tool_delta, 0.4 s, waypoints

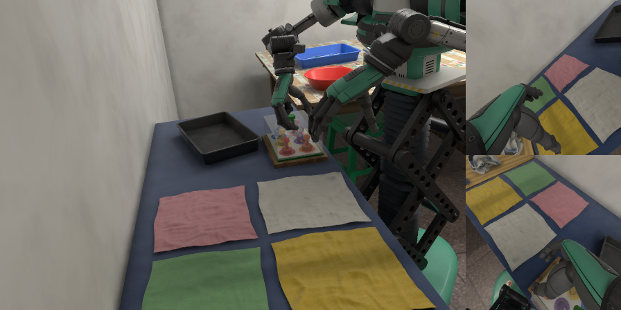R 151 439 1083, 56 82 -11, -76 45 -47, 52, tips 15 13 125, 24 80 126, 6 80 125, -10 40 66, -21 38 59. L 187 331 733, 0 100 1, 100 0 -6, 96, tips 15 12 123, 21 -106 124, 4 -106 125, -13 -107 122, -28 -104 102. Base. Camera 608, -5 44 90, 99 11 0

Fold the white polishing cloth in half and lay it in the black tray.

R556519497471485525500t500501500i500500500m500500500r500500500l500500500 L500500500500500500500 B500500500
